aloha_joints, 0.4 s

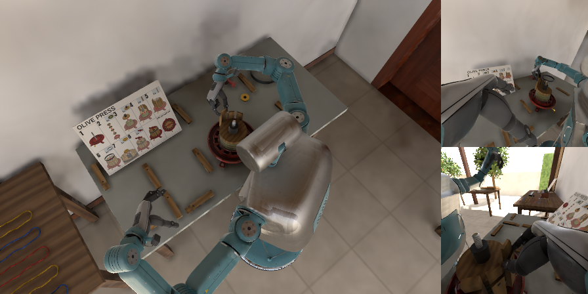R joints 96 61 -69 97 136 -83 -13, 450 -204 944, -59 29 -75, 43 90 1, 13, tips 15 27 124, 15 65 126, 6 45 63. L joints 122 81 -55 95 146 -99 24, 362 324 1165, -41 -58 -71, -82 57 0, 96, tips 15 12 123, 21 -106 124, 4 -106 125. Torso joints 147. Base. Camera 114 457 2107, 20 -39 -90, -88 -48 1
[2.127, 1.418, -0.958, 1.655, 2.540, -1.727, 0.425, 1.00, 0.015, 0.012, 0.123, 0.021, -0.106, 0.124, 0.004, -0.106, 0.125, 1.676, 1.063, -1.201, 1.694, 2.380, -1.441, -0.235, 0.14, 0.015, 0.027, 0.124, 0.015, 0.065, 0.126, 0.006, 0.045, 0.063, 0.147, 0.000, 0.000, 0.000]

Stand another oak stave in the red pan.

[2.127, 1.418, -0.958, 1.655, 2.540, -1.727, 0.425, 1.00, 0.015, 0.012, 0.123, 0.021, -0.106, 0.124, 0.004, -0.106, 0.125, 1.656, 1.065, -1.201, 1.693, 2.393, -1.434, -0.246, 0.00, 0.016, 0.035, 0.122, 0.016, 0.056, 0.123, 0.006, 0.045, 0.063, 0.147, 0.000, 0.000, 0.000]
